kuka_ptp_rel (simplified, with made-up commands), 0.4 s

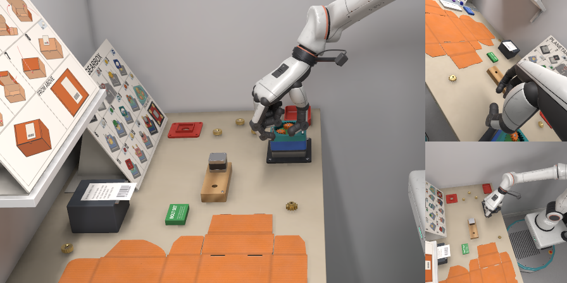R joints 32 -5 128 32 55 -100, 487 -114 905, -1 4 -100, 91 42 1, 16, tips 24 40 155, 24 93 157, 9 61 105, -14 57 94, -30 55 85. Torso joints 405. Base. Camera 423 1433 1677, 13 -89 -44, -99 -11 -9

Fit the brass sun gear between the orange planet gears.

PTP_REL {A1 -12.05, A2 1.56, A3 2.64, A4 1.09, A5 2.62, A6 -14.54}
GRIP(15.9)
